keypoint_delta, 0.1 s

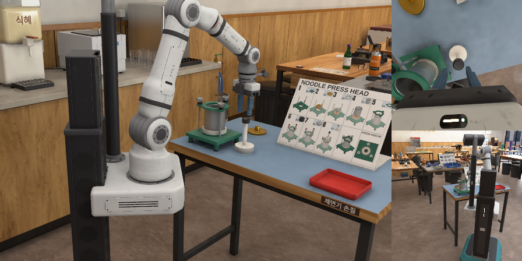R 209 488 1717, 0 100 0, 58 0 -81, 44. Base. Camera 656, 1 32 95, 100 -3 0

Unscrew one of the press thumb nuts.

R483479505527501510470500487 B500500500
